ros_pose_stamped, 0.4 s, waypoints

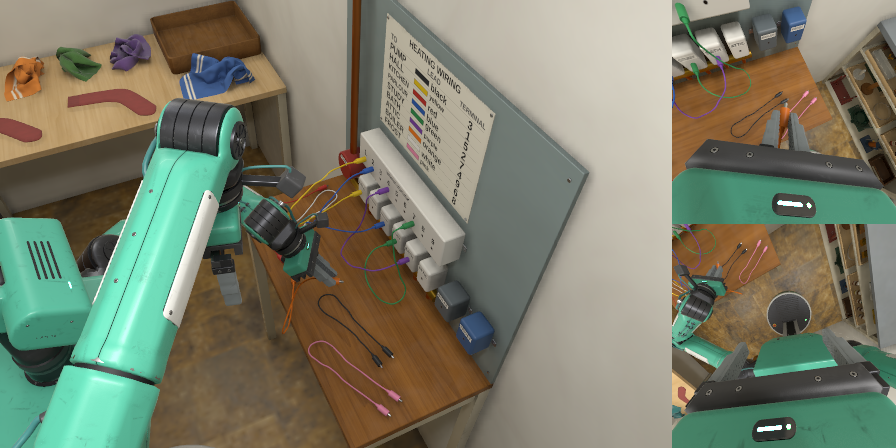R 348 6 1533, 0 0 -100, 0 -100 0, 110. L 513 257 1123, 58 -17 -80, -28 -96 0, 14. Base. Camera 417 -467 2110, 10 66 -74, 99 -16 -1
right_pose: {position: {x: 0.3479, y: 0.0058, z: 1.5332}, orientation: {x: 1.000, y: 0.000, z: -0.001, w: 0.001}}
right_gripper: {position: 0.1100}
left_pose: {position: {x: 0.5134, y: 0.2567, z: 1.1231}, orientation: {x: 0.939, y: -0.133, z: 0.315, w: 0.047}}
left_gripper: {position: 0.0135}
base: {forward: 0.0000, left: 0.0000, turn_left: 0.000}

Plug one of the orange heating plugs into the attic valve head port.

right_pose: {position: {x: 0.3479, y: 0.0054, z: 1.5332}, orientation: {x: 1.000, y: 0.000, z: -0.001, w: 0.000}}
left_pose: {position: {x: 0.5855, y: 0.2649, z: 0.9771}, orientation: {x: 0.942, y: 0.073, z: 0.328, w: -0.024}}
left_gripper: {position: 0.0004}
base: {forward: -0.0001, left: -0.0001, turn_left: 0.000}
